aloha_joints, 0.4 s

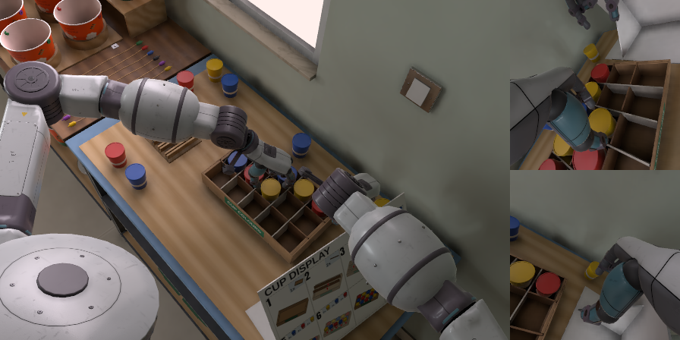R joints 148 59 -113 123 62 -80 90, 702 -265 181, 0 0 -100, 92 -39 0, 48, tips 21 11 153, 22 105 155, 9 54 93. L joints 131 36 -104 106 86 -42 10, 720 -38 95, 0 0 -100, -47 88 0, 38, tips 21 -17 153, 22 -97 154, 9 -55 83. Torso joints 334. Camera 112 -285 1169, 49 24 -84, 48 -88 2
[2.278, 0.631, -1.814, 1.851, 1.507, -0.740, 0.181, 0.32, 0.021, -0.017, 0.153, 0.022, -0.097, 0.154, 0.009, -0.055, 0.083, 2.587, 1.030, -1.976, 2.153, 1.083, -1.398, 1.576, 0.41, 0.021, 0.011, 0.153, 0.022, 0.105, 0.155, 0.009, 0.054, 0.093, 0.334]

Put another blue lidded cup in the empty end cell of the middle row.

[2.288, 0.685, -1.771, 1.725, 1.681, -0.794, -0.050, 0.41, 0.021, -0.011, 0.153, 0.022, -0.104, 0.154, 0.009, -0.054, 0.092, 2.591, 1.031, -1.973, 2.153, 1.087, -1.401, 1.574, 0.40, 0.021, 0.011, 0.153, 0.022, 0.104, 0.155, 0.009, 0.054, 0.093, 0.332]
